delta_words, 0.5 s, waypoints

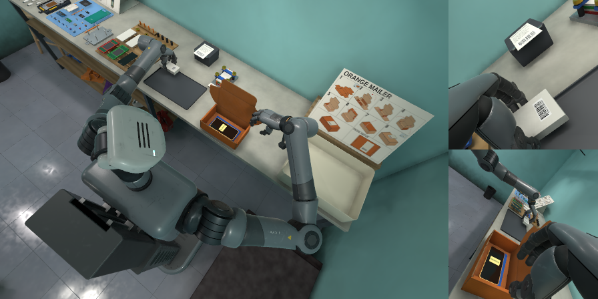R 218 742 476, -17 97 19, -69 -25 67, 35, tips 17 21 124, 26 73 125, 6 73 125, -15 73 121. L -240 923 1002, 1 100 0, -57 1 -82, 50, tips 17 -12 124, 26 -79 125, 6 -79 125, -15 -78 121. Base. Camera 1775, 9 89 44, 100 -10 0

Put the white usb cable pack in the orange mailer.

R right 0 open 1t500500500i500500500m500500500r500499500 L right 72 up 43 near 165 ccw 1 close 14t501490499i500505500m500503499r500503500 B500500500
